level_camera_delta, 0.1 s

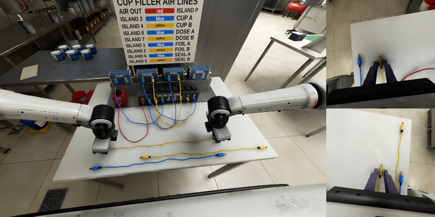R 268 513 239, 34 94 3, 9 0 -100, 24. L -270 513 185, -34 94 -3, -9 0 100, 24. Base. Head -5 50. Camera 1369, 0 77 64, 100 0 0

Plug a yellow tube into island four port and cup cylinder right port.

R500500500500500500476 L500500500500499500476 B500500500
